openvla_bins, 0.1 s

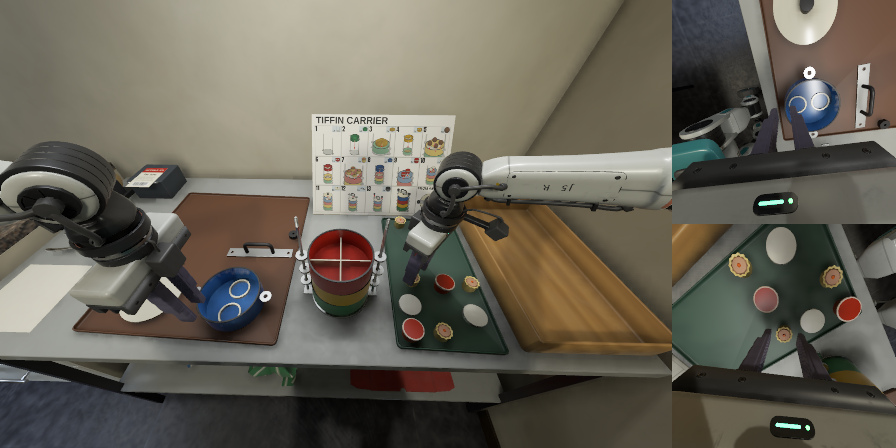R 187 112 525, 0 71 70, -71 49 -50, 47. L -254 145 393, 0 71 71, 6 -71 71, 22. Base. Head 0 45. Camera 503, 0 -71 -71

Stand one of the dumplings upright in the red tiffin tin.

128 131 131 128 128 128 94 128 128 128 128 128 128 44 128 128 128 128 128
